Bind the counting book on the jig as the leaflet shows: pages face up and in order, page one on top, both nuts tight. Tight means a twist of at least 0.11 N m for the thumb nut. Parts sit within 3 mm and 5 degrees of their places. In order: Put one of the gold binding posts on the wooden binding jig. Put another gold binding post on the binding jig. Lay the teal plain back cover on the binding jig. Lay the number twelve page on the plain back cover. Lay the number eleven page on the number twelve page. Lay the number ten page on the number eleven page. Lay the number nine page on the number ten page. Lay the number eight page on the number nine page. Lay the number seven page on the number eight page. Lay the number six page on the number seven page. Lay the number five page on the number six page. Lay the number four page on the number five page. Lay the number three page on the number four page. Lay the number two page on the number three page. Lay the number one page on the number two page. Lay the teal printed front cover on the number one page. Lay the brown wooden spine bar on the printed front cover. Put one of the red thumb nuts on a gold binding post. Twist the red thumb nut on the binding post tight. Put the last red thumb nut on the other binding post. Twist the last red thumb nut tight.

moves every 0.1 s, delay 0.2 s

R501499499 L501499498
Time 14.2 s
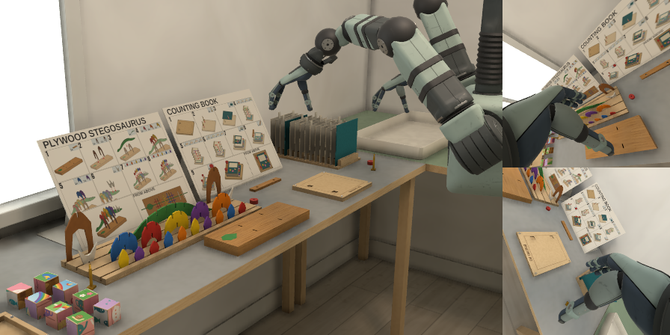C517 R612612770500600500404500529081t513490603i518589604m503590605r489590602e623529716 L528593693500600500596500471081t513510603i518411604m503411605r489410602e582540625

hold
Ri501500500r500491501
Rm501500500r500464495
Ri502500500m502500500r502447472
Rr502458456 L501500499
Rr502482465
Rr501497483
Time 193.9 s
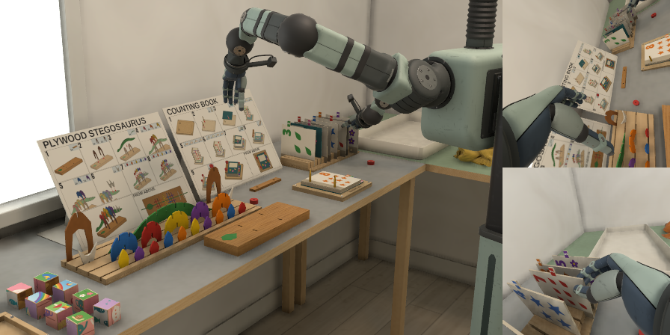C517 R587640837434550556564498577007t513529604i520549606m505550606r492534556e651581757 L491591694500600500521500402081t513510603i518411604m503411605r489410602e526538609

hold
R500499500
hold
hold
hold
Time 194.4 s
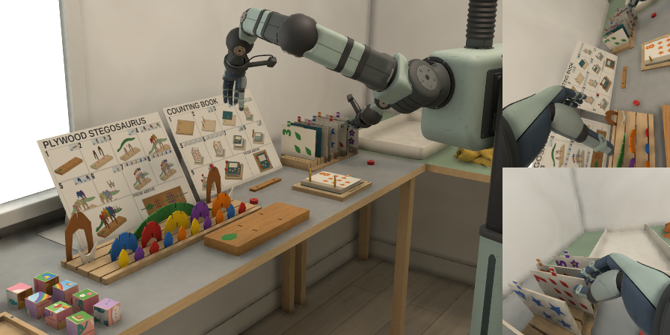C517 R587640838434550556564498577007t513529604i520549606m505550606r492534556e651581757 L491591694500600500521500402081t513510603i518411604m503411605r489410602e526538609

Rt500503500i500496500m500496500
Rt500504500i500494500m500494500
Rt500504500i500494499
Rt500504500i500495499m500495499
Rt500502499i500497499m500498499
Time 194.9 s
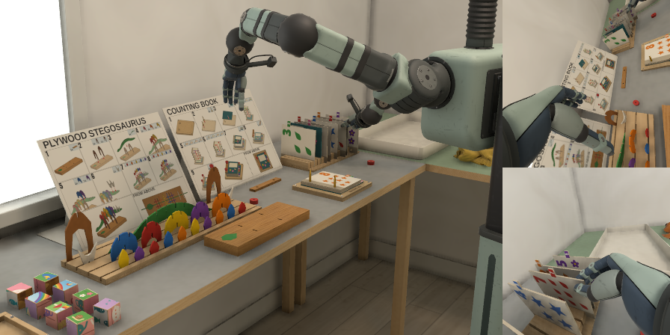C517 R587640838434550556564498577001t513532604i520545606m505546606r492534556e650581757 L491591694500600500521500402081t513510603i518411604m503411605r489410602e526538609

R502499500t501509496i499495498m500495497r500500498
Rt502515494i497492497m499493496
Rt502517493i497491496m499492495r500500497
R502497499
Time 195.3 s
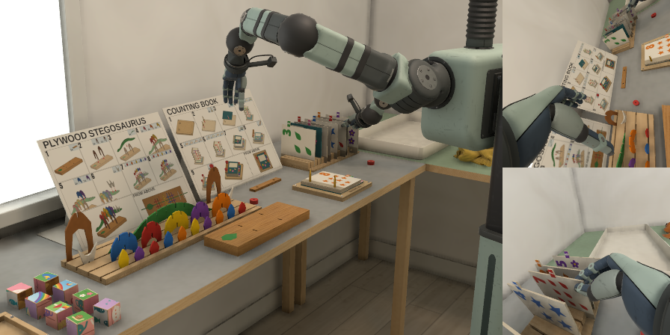C517 R587640838434550556564498577000t513533604i520544605m506544605r492534555e651581757 L491591695500600500521500402081t513510603i518411604m503411605r489410602e526538609

R502492499r500500498
R501486499m500493497r500500498
R501481499r500500498
R502476500
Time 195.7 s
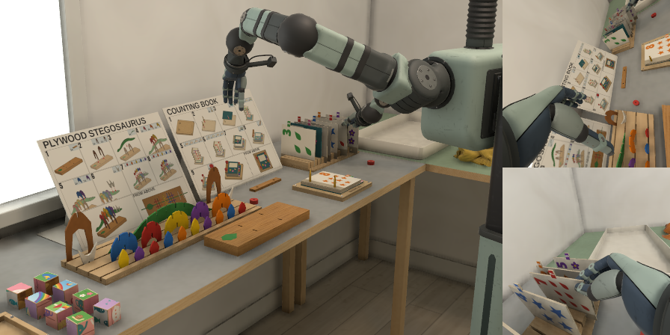C517 R587638838434550556564498577000t513533604i519543605m505543605r492534552e651580757 L491591695500600500521500402081t513510603i518411604m503411605r489410602e526538609

R502474500i498492497r500500498
R502478499
R501483499
R501490500m498493496r500501498
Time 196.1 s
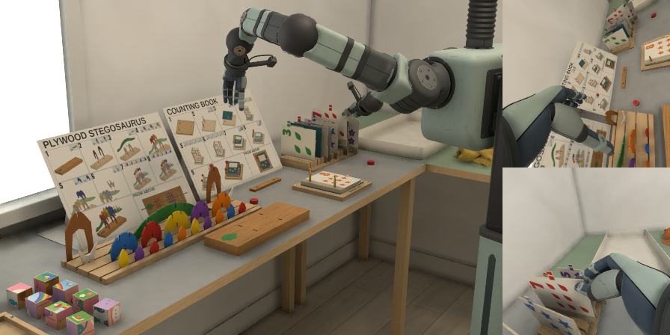C517 R587629838434550556564498577000t513534604i520543605m506544605r492534550e654574759 L491591694500600500521500402081t513510603i518411604m503411605r489410602e526538609

R501495500501500500500
hold
hold
R502487499r500501500
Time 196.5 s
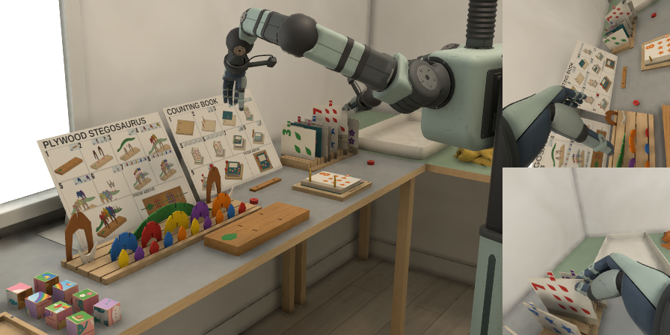C517 R587624838434550556564498577000t513534604i519544606m505544605r492535548e655571759 L491591694500600500521500402081t513510603i518411604m503411605r489410602e526538609

R502473499
R502459500
R501452499
R501451496498500501500e508480500
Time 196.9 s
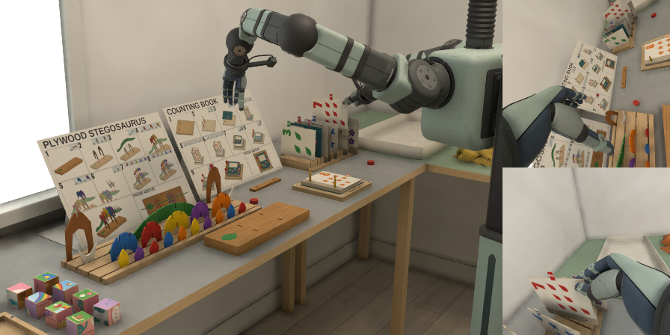C517 R587617838434550557564498577000t513534604i519544606m505543605r492536547e656568760 L491591695500600500521500402081t513510603i518411604m503411605r489410602e526537609

R502457490496500504500
R502477481493499508500
R502498471490498511500
R502509467488498513500
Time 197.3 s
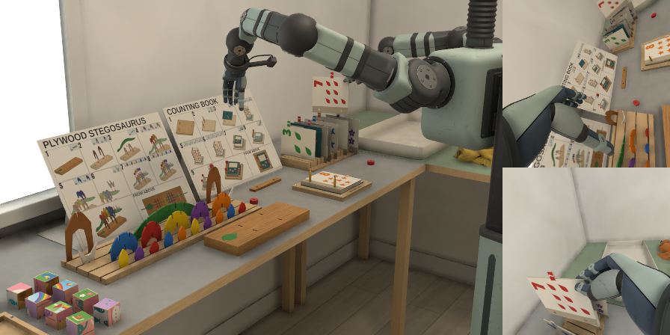C517 R587599836433550555564502577000t513534604i519544606m505543605r492536547e661558760 L491591694500600500521500402081t513510603i518411604m503411605r489410602e526537609

R502511466487498513500
R503512465487498513500
R503514465487498512500
R502515465486498512500
